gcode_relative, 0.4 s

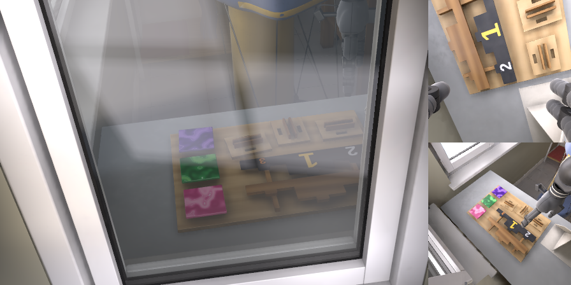R 792 -575 267, 9 -7 -99, -58 81 -11, 131, tips 0 -78 177, 15 76 178, -15 76 178. Base. Camera 1499 -1491 957, -65 46 -61, 63 77 -9

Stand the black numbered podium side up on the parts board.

G91 G1 X-1.0 Y-25.9 Z-27.3 A-6.9 B-0.1 C27.6 S117.9
M100 (thumb) 0.0 3.2 0.0
M100 (index) 0.0 -3.4 -0.1
M100 (middle) 0.0 -3.4 -0.1
